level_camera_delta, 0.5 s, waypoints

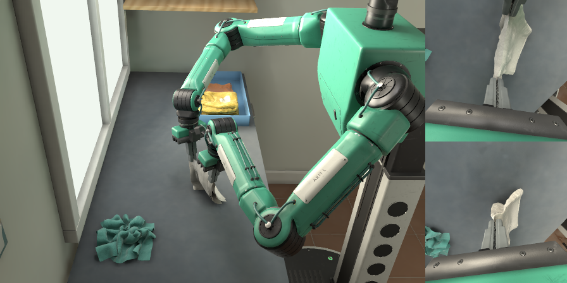R -40 875 1212, 10 98 -16, 86 0 52, 2. L 30 875 1101, -10 98 15, 85 0 53, 2. Base. Camera 1782, 2 55 83, 100 -3 0

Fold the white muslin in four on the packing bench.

R456531473505499494498 L456531472505501494498 B500500500
